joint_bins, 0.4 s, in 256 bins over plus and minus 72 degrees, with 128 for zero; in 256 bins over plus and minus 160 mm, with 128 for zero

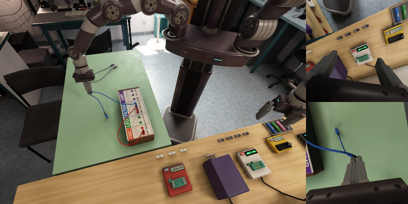R joints 55 68 17 54 30 44 71, 421 -567 120, 30 19 -94, 53 -85 -1, 2. L joints 23 19 27 104 0 30 -23, 390 327 265, 0 0 -100, 0 100 0, 94. Torso joints 908. Base. Camera 842 -65 765, -59 -16 -79, -32 95 4

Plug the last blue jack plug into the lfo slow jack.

129 128 128 128 128 129 126 1 128 128 128 128 128 128 128 255 128 128 128 128
